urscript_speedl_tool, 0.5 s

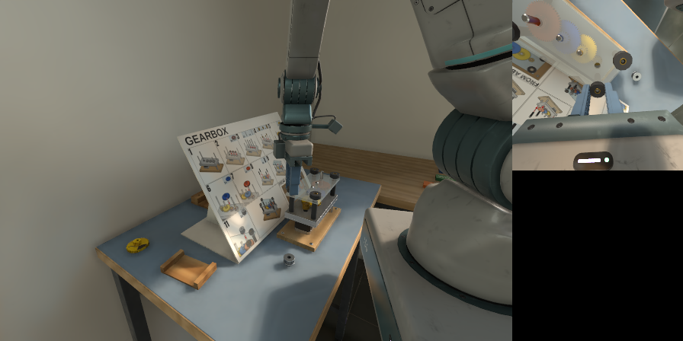R 82 248 512, -1 100 0, 13 0 -99, 23. Base. Camera 1231, -1 37 93, 100 1 0

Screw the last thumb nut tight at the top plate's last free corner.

speedl(in_tool([0.001, -0.001, 0.000, 0.00, 0.00, -0.01]), a=5)
rq_move(174)
set_base([0.000, 0.000, 0.000])
